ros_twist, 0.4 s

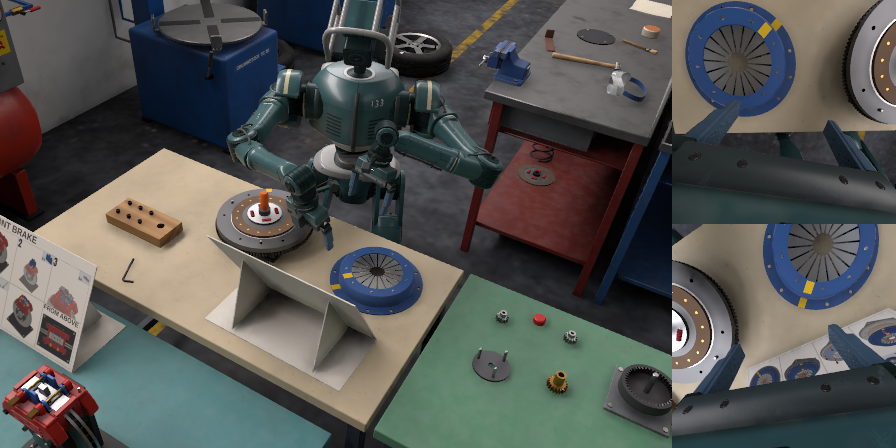R 545 -80 196, -19 16 -97, 64 77 0, 110. L 376 59 196, 18 -15 -97, -62 -79 1, 110. Base. Camera 1812 28 1277, -77 -3 -63, -8 100 5

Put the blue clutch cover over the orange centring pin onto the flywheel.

right_twist: {linear: {x: 0.000, y: 0.000, z: 0.000}, angular: {x: 0.00, y: 0.00, z: 0.00}}
right_gripper: {position: 0.110}
left_twist: {linear: {x: 0.000, y: 0.000, z: 0.000}, angular: {x: 0.00, y: 0.00, z: 0.00}}
left_gripper: {position: 0.110}
cmd_vel: {linear: {x: 0.077, y: 0.109}, angular: {z: 0.311}}
